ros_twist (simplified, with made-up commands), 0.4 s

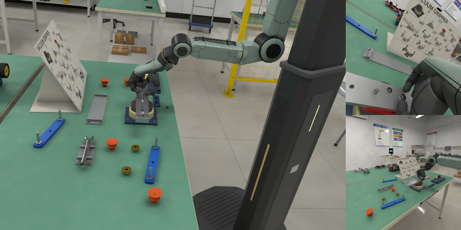R 327 412 887, 3 2 -100, 77 64 4, 9, tips 22 36 129, 23 76 131, 8 52 90, -13 48 80. Base. Camera -645 1004 1432, 69 -54 -48, -56 -82 11

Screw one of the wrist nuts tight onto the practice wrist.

twist: {linear: {x: 0.001, y: 0.005, z: 0.001}, angular: {x: 0.01, y: 0.00, z: 0.88}}
gripper: {position: 0.009}
thumb: {thumb_x: 0.000, thumb_y: 0.000, thumb_z: 0.000}
index: {index_x: 0.000, index_y: 0.000, index_z: 0.000}
middle: {middle_x: 0.000, middle_y: 0.000, middle_z: 0.000}
ring: {ring_x: 0.000, ring_y: 0.000, ring_z: 0.000}
cmd_vel: {linear: {x: 0.000, y: 0.000}, angular: {z: 0.000}}
